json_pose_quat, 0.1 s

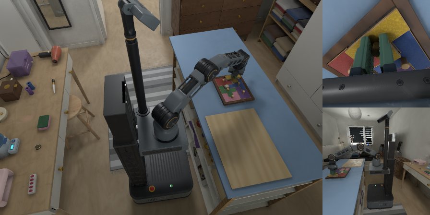R 592 326 51, 7 17 -98, 89 -45 -1, 13. Base. Camera -7 -612 1070, 5 59 -81, 99 -13 -3
{"arm": {"position": [0.592, 0.326, 0.051], "rotation": [0.053, -0.849, -0.520, -0.075], "gripper": 0.013}, "base": [0.000, 0.000, 0.000]}

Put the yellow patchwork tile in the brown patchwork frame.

{"arm": {"position": [0.591, 0.325, 0.048], "gripper": 0.000}}
